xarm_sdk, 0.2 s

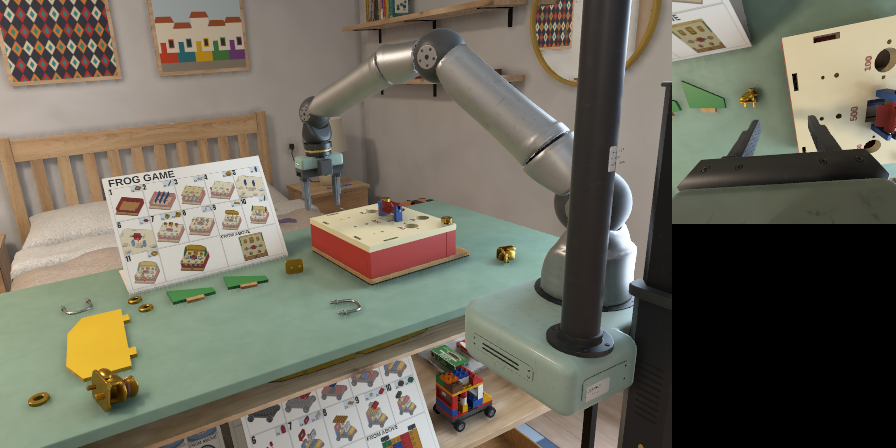R 636 216 171, 0 0 -100, -4 -100 0, 68. Base. Camera -511 751 502, 86 -42 -29, -46 -88 -7
arm.set_servo_cartesian([635.7, 216.3, 171.2, 179.7, 0.2, -2.4])
arm.set_gripper_position(524)
base.move(0.0, 0.0, 0.0)

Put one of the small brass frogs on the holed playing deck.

arm.set_servo_cartesian([641.7, 262.7, 137.2, 179.8, -0.3, -3.9])
